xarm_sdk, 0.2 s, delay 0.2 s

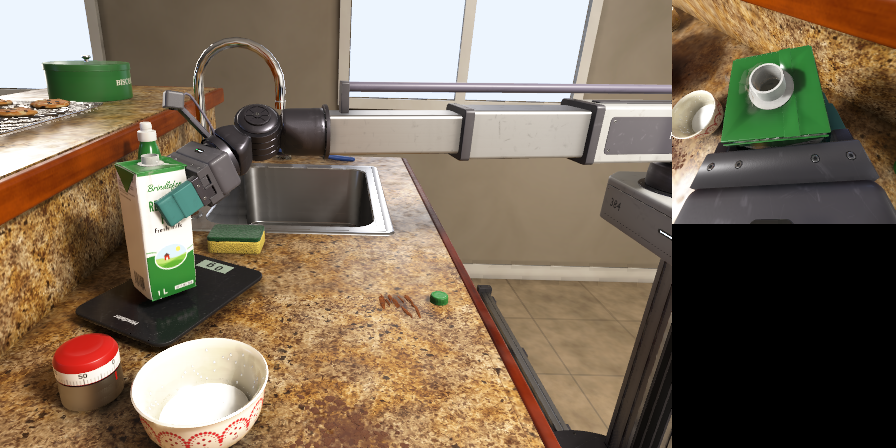R 938 241 1067, 65 65 -40, 71 -71 0, 66. Camera 704 834 1278, -1 -93 -37, -100 0 2
arm.set_servo_cartesian([938.4, 240.8, 1067.4, 179.6, -66.5, 45.3])
arm.set_gripper_position(595)

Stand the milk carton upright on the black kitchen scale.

arm.set_servo_cartesian([937.9, 240.9, 1054.0, 180.4, -66.8, 44.5])
arm.set_gripper_position(526)
